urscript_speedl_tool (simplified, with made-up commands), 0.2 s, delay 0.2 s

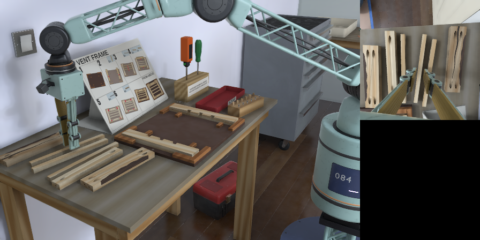R -369 565 1122, 0 100 1, -71 -1 70, 26. Camera 627, 0 40 91, 100 1 0

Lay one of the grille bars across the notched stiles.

speedl(in_tool([0.004, -0.001, 0.082, 0.03, -0.03, -0.04]), a=5)
rq_move(217)
